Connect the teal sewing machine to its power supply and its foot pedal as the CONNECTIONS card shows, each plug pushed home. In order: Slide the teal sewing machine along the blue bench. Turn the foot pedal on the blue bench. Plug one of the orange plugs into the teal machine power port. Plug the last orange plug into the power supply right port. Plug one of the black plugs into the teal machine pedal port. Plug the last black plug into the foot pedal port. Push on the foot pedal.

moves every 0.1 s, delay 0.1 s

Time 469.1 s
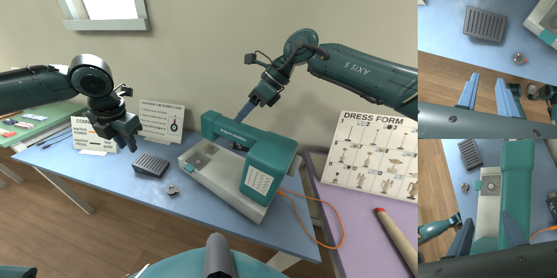C538 R522554345449585509538512592044e604529292 L438572328488598517595516473028e382527279 E503538

R500500500
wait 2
B500501500
B500502500
B501504500
B502506500
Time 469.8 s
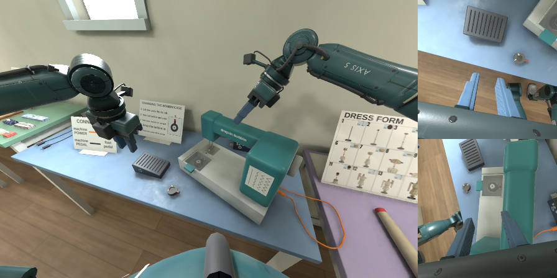C538 R522554345449585509538513592044e604529292 L438571328488598517595516473028e382527279 E503538

B502507500
B502509500
B503510500
B503512500
B504514500
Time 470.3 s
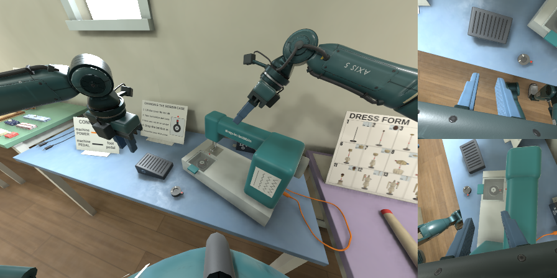C538 R522554345449585509538513592044e604529292 L438571328488598517595516473028e382527279 E503538

B504515500
B505517500
B505518500
B505520500
B505521500
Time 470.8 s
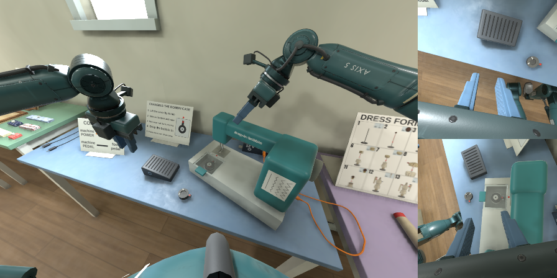C538 R522554345449585509538513592044e605529291 L438572328488598517595516473028e383527279 E503538

B506522500
B506524499
B507525499
B507527500
B507528500
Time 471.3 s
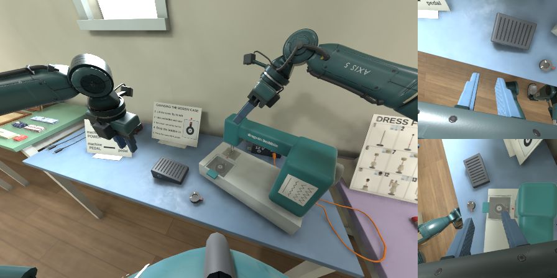C538 R522554345449585509538513592044e605529291 L438571328488598517595516473028e383527279 E503538

B507529500
B508530500
B509531500
B509533500
B509534500
